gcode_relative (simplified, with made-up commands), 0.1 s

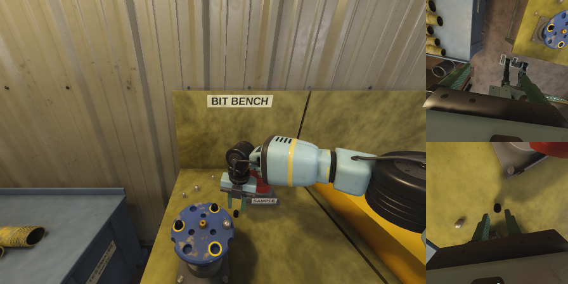R 600 -83 56, 1 0 -100, -28 -96 0, 33. L 315 296 384, 0 0 -100, 0 -100 0, 110. Base. Head 0 24. Camera 229 0 473, 91 0 -41, 0 -100 0

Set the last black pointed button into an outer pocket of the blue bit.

T1 G91 G1 X0.5 Y-0.5 Z-2.7
